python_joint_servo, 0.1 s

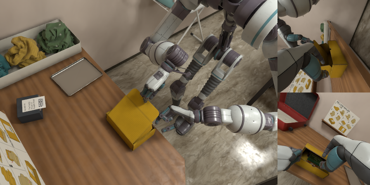R joints 46 13 -44 129 -9 -101 42, 603 31 977, 24 0 -97, 97 1 24, 9, tips 22 37 153, 23 79 155, 9 54 93. L joints 22 51 -25 124 56 -21 -71, 620 162 901, 86 -11 -51, 0 97 -22, 17, tips 22 -31 153, 23 -82 155, 9 -54 85. Torso joints 495. Base. Camera 1103 406 1895, -43 -38 -82, -76 64 10
right.servo_j([0.803, 0.228, -0.770, 2.247, -0.161, -1.760, 0.740])
right.gripper.move(0.009)
right.move_thumb(0.022, 0.037, 0.153)
right.move_index(0.023, 0.079, 0.155)
right.move_middle(0.009, 0.054, 0.093)
left.servo_j([0.378, 0.888, -0.428, 2.162, 0.975, -0.371, -1.232])
left.gripper.move(0.017)
left.move_thumb(0.022, -0.031, 0.153)
left.move_index(0.023, -0.082, 0.155)
left.move_middle(0.009, -0.054, 0.085)
torso.move(0.495)
base.move(0.000, 0.000, 0.000)

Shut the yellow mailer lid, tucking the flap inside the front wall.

right.servo_j([0.802, 0.229, -0.770, 2.246, -0.161, -1.760, 0.740])
right.gripper.move(0.008)
right.move_index(0.023, 0.078, 0.155)
left.servo_j([0.412, 1.018, -0.432, 2.155, 1.197, -0.362, -1.182])
left.gripper.move(0.031)
left.move_thumb(0.022, -0.020, 0.153)
left.move_index(0.022, -0.094, 0.155)
left.move_middle(0.009, -0.052, 0.090)
